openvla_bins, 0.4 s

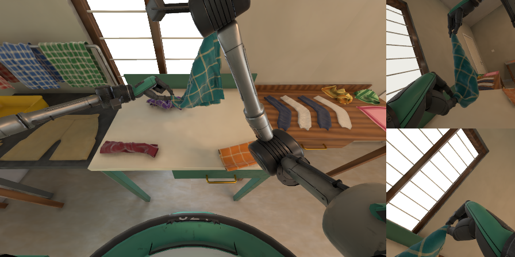R 56 -286 355, 15 -8 98, 7 -99 -9, 0, tips 14 41 125, 18 53 126, 6 45 63, -10 43 56, -22 41 51. L -94 -133 525, 75 29 59, -51 83 23, 0, tips 16 -40 123, 16 -55 124, 7 -45 63, -10 -43 56, -22 -42 51. Base. Head 0 48. Camera 1393, 0 -64 -77

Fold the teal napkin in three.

128 128 128 128 128 128 0 128 128 128 128 128 128 128 128 128 128 128 128 128 128 128 140 137 135 128 128 128 3 127 139 131 126 118 131 127 129 134 128 130 133 128 129 133 128 128 128 128 128
